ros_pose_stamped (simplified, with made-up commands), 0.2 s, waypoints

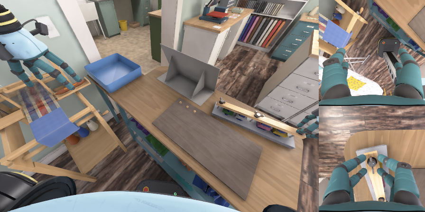R 432 -649 102, -1 0 -100, -80 60 0, 24, tips 18 -20 131, 19 20 131, -19 20 131, -19 -20 131. L 362 359 363, 0 0 -100, 0 -100 0, 112, tips 19 66 131, 19 -66 131, -19 -66 131, -19 66 131. Base. Camera 128 7 579, 62 7 -78, 11 -99 0
right_pose: {position: {x: 0.4315, y: -0.6486, z: 0.1019}, orientation: {x: 0.448, y: -0.894, z: -0.001, w: 0.003}}
right_gripper: {position: 0.0237}
right_thumb: {thumb_x: 0.0183, thumb_y: -0.0201, thumb_z: 0.1309}
right_index: {index_x: 0.0186, index_y: 0.0198, index_z: 0.1306}
right_middle: {middle_x: -0.0186, middle_y: 0.0202, middle_z: 0.1310}
right_ring: {ring_x: -0.0186, ring_y: -0.0198, ring_z: 0.1307}
left_pose: {position: {x: 0.3625, y: 0.3587, z: 0.3634}, orientation: {x: -1.000, y: 0.000, z: 0.000, w: 0.000}}
left_gripper: {position: 0.1117}
left_thumb: {thumb_x: 0.0186, thumb_y: 0.0661, thumb_z: 0.1310}
left_index: {index_x: 0.0186, index_y: -0.0661, index_z: 0.1310}
left_middle: {middle_x: -0.0186, middle_y: -0.0661, middle_z: 0.1310}
left_ring: {ring_x: -0.0186, ring_y: 0.0661, ring_z: 0.1310}
base: {forward: 0.0000, left: 0.0000, turn_left: 0.000}

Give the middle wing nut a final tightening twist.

right_pose: {position: {x: 0.4315, y: -0.6486, z: 0.1119}, orientation: {x: 0.450, y: -0.893, z: 0.000, w: 0.003}}
right_gripper: {position: 0.0239}
right_thumb: {thumb_x: 0.0182, thumb_y: -0.0200, thumb_z: 0.1312}
right_index: {index_x: 0.0186, index_y: 0.0189, index_z: 0.1301}
right_middle: {middle_x: -0.0186, middle_y: 0.0203, middle_z: 0.1307}
right_ring: {ring_x: -0.0186, ring_y: -0.0190, ring_z: 0.1302}
left_pose: {position: {x: 0.3619, y: 0.3593, z: 0.3634}, orientation: {x: -1.000, y: 0.000, z: -0.001, w: 0.000}}
base: {forward: 0.0000, left: 0.0000, turn_left: 0.001}
